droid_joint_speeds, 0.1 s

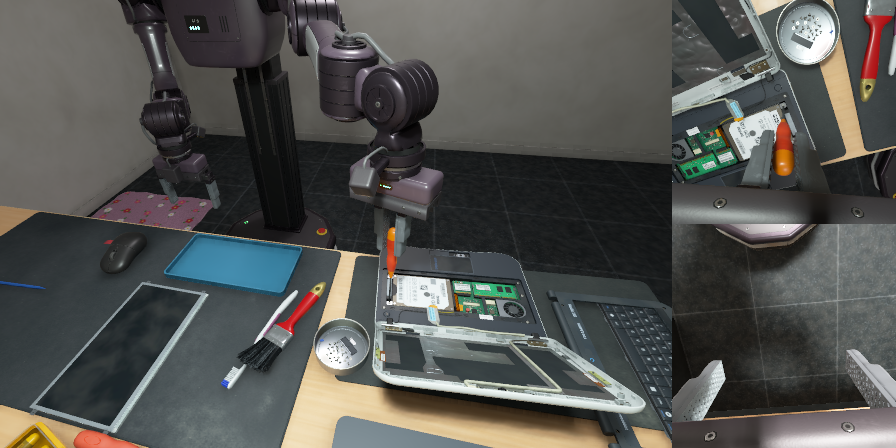R joints 14 -7 -37 91 10 -107 28, 442 32 770, 0 0 -100, 0 100 0, 110. L joints 75 23 9 13 36 -85 97, 656 534 898, 6 3 -100, -38 -92 -5, 17. Torso joints 681. Camera 1022 550 1227, -75 -20 -63, -23 97 -4

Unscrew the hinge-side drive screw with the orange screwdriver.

[0.00, 0.00, 0.00, 0.00, 0.00, 0.00, 0.00, 0.00, -0.46, -0.01, -0.16, 0.77, -0.39, -0.44, -1.36, 1.00, 0.001]
